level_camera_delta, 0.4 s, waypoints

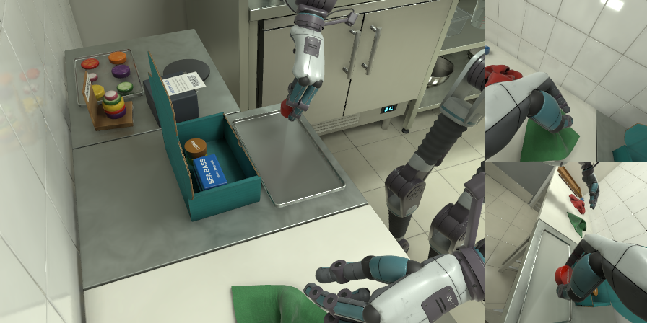R 111 567 751, -29 96 0, -2 0 -100, 27, tips 21 24 153, 22 89 155, 9 54 85. L 103 501 266, -70 54 47, 55 -1 83, 0, tips 21 -42 153, 24 -71 155, 9 -54 93. Base. Camera 670, -1 71 71, 100 1 0

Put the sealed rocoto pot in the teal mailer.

R411487470500522499485t501513498i502488498m500500494 L499501499500500500501t500492500i501506500m499500500 B500500500
